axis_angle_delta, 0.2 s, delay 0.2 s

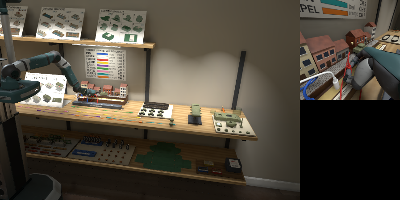R 349 659 55, -21 66 -72, 92 39 9, 2, tips 18 35 107, 18 58 107, 6 46 62. Base. Camera 1208 -1369 822, -13 93 -35, 99 15 4

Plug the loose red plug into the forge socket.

position: 0.1 -0.3 -0.1; rotation: -0.90 -0.22 0.37 3.9; gripper: 0.0; thumb: 0.0 1.7 -1.1; index: 0.3 -1.4 -0.9; middle: 0.0 -0.1 0.1
base: 0.0 0.0 0.0
